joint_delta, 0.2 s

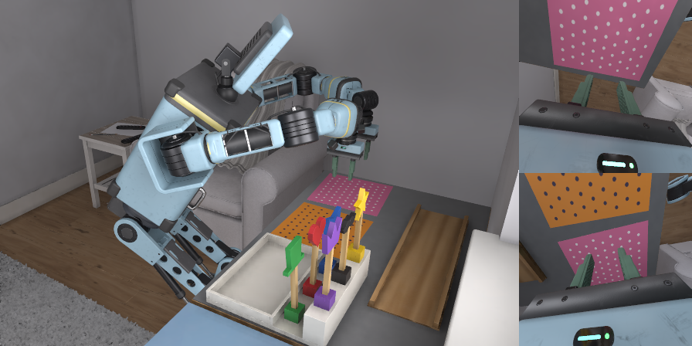R joints 141 -1 -106 74 -67 80 -4, 524 58 115, -1 0 -100, -96 26 1, 44. L joints 137 42 -102 89 101 -88 -61, 575 254 113, -1 1 -100, -96 28 1, 44. Torso joints 316. Base. Camera 526 -1370 774, -18 89 -42, 98 20 1

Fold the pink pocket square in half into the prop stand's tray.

R484498491492487487495500 L481486499478488515492500 B500500500
